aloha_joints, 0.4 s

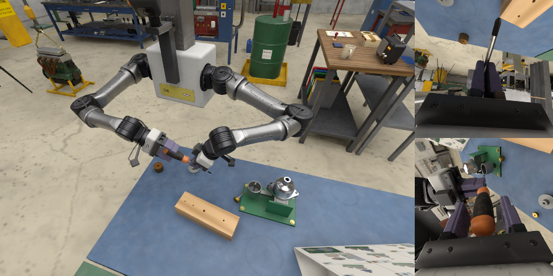R joints 80 10 -80 94 -77 42 65, 455 197 257, -15 86 -50, 8 -49 -87, 53. L joints 68 73 -64 119 -72 69 142, 438 283 216, 9 -57 -82, 98 17 -1, 5. Torso joints 348. Base. Camera 835 527 787, -65 -31 -69, -41 91 -2
[1.192, 1.281, -1.125, 2.083, -1.248, 1.200, 2.474, 0.05, 1.393, 0.170, -1.391, 1.644, -1.352, 0.735, 1.129, 0.56, 0.348, 0.000, 0.000, 0.000]

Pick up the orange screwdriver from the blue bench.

[1.192, 1.281, -1.124, 2.083, -1.247, 1.200, 2.472, 0.00, 1.388, 0.161, -1.394, 1.639, -1.357, 0.726, 1.131, 0.56, 0.348, 0.000, 0.000, 0.000]
